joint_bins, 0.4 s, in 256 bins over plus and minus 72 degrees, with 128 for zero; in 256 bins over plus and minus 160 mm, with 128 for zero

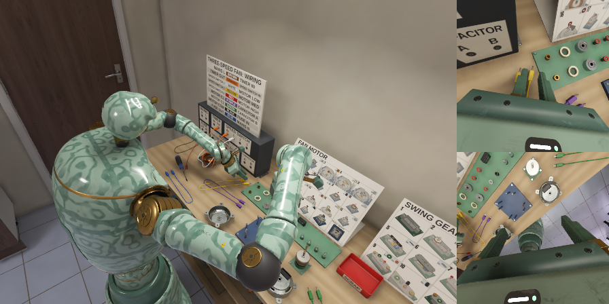R joints 150 74 -121 109 -118 129 -165, 401 -402 310, 0 1 -100, -47 -88 -1, 110. L joints 92 15 -107 85 62 -51 75, 608 -19 64, 55 -33 -77, -51 -86 1, 22. Torso joints 307. Base. Camera -72 -697 932, 51 61 -60, 79 -62 4

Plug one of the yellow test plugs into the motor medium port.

128 128 128 128 128 128 128 255 118 124 127 116 119 137 123 42 128 128 128 128
